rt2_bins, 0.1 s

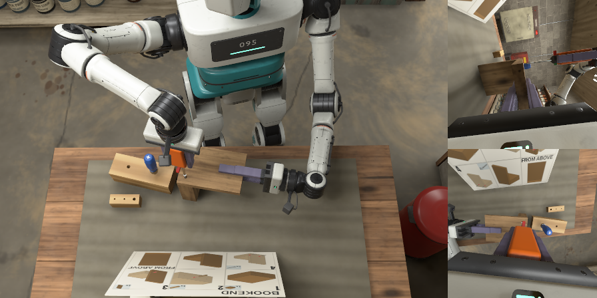R 424 -245 299, 1 -2 -100, -47 -88 1, 42. L 426 -138 162, -40 -92 0, 0 0 100, 20. Base. Camera 890 -201 1401, -39 6 -92, 22 97 -3

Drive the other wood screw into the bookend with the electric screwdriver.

0 128 128 128 128 128 128 191 128 128 128 128 128 128 255 128 128 128
